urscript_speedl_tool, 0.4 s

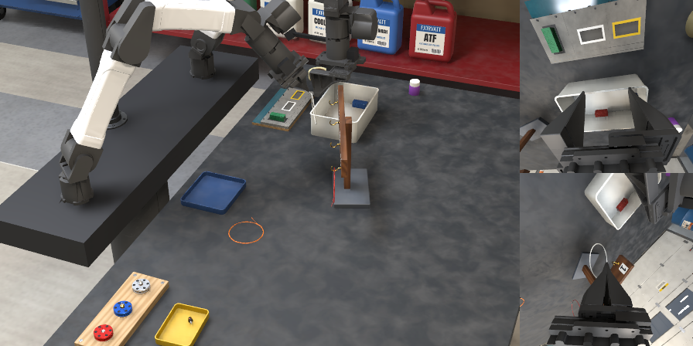R 70 953 1744, 62 78 -3, 75 -58 30, 0. L 120 1051 1930, 3 100 -4, 45 2 89, 75. Camera 1133, -2 56 83, 100 4 0

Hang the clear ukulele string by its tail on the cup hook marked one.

speedl(in_tool([0.002, 0.022, 0.013, -0.05, -0.01, 0.28]), a=5) # right
rq_move(255) # right
speedl(in_tool([0.000, 0.000, 0.000, 0.00, 0.00, 0.00]), a=5) # left
rq_move(0) # left
